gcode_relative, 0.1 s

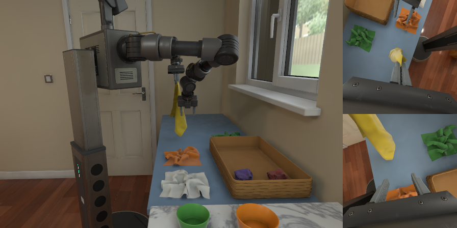R 408 -223 1021, 33 34 -88, 72 -70 0, 60. L 508 -20 1187, -18 -28 -94, -84 55 0, 2. Base. Camera -448 -1094 1299, 63 75 -22, 76 -65 -2

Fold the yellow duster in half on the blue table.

T2 G91 G1 X0.0 Y0.0 Z0.0 A0.0 B0.0 C0.0 S0.0
